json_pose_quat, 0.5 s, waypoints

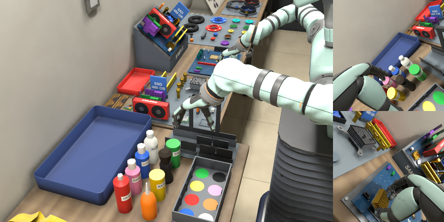R 472 -299 36, 4 -10 -99, 100 2 4, 30, tips 16 18 104, 18 62 105, 3 60 104. L 425 407 234, -6 0 -100, -100 -1 6, 81, tips 13 10 103, 18 -89 104, 3 -90 105. Base. Camera 216 1151 841, 30 -76 -58, -94 -34 -4
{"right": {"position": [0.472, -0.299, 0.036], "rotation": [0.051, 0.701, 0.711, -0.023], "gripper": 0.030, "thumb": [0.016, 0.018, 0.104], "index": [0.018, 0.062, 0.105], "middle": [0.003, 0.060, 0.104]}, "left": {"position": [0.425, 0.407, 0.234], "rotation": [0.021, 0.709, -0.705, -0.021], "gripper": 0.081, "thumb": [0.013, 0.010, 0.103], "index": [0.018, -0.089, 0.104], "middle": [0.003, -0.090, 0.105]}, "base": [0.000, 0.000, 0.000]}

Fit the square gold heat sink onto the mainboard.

{"right": {"position": [0.471, -0.305, 0.035], "rotation": [0.151, 0.696, 0.695, -0.103], "gripper": 0.014, "thumb": [0.017, 0.035, 0.100], "index": [0.017, 0.050, 0.102], "middle": [0.004, 0.054, 0.102]}, "left": {"position": [0.425, 0.407, 0.233], "rotation": [0.018, 0.709, -0.705, -0.015]}, "base": [0.000, 0.000, -0.001]}
